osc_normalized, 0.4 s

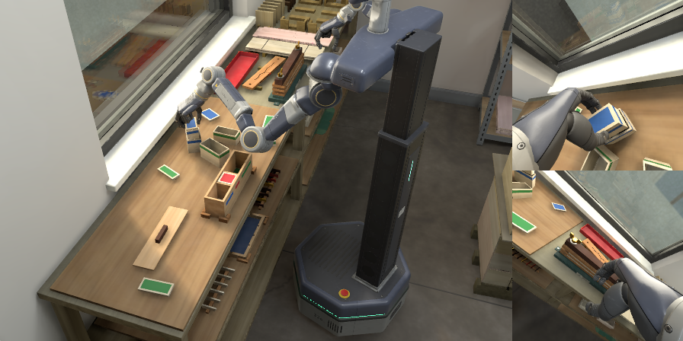R 443 -360 1031, 0 0 -100, 91 42 0, 43, tips 15 17 125, 23 76 125, 7 76 125, -10 41 66, -22 39 60. L 602 341 935, 0 -8 -100, -63 -77 6, 41, tips 15 -19 124, 24 -75 125, 6 -75 125, -10 -43 56, -22 -42 51. Base. Camera -696 1473 2117, 50 -58 -64, -77 -64 -2

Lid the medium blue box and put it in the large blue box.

[0.000, 0.000, 0.000, 0.000, 0.000, 0.000, 0.10, 0.000, 0.000, 0.000, 0.000, 0.000, 0.000, 0.000, 0.000, 0.000, 0.000, 0.000, 0.000, 0.000, 0.000, 0.000, 0.002, -0.021, -0.026, 0.087, -0.002, 0.001, 0.46, 0.000, 0.000, 0.000, 0.000, 0.000, 0.000, 0.000, 0.000, 0.000, 0.000, 0.000, 0.000, 0.000, 0.000, 0.000, 0.000, 0.000, 0.000]
